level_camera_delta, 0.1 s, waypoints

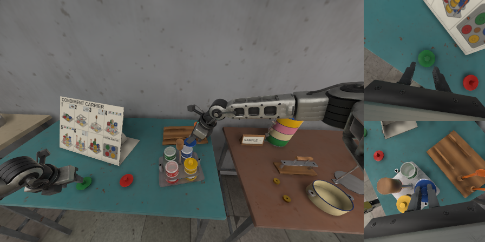R 40 405 403, -44 88 18, 38 0 93, 16. L -434 481 240, -13 93 34, 94 0 35, 44. Base. Camera 558, 0 60 80, 100 0 0

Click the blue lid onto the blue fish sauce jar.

R486512496500498500492 L500500500500500500500 B500500500
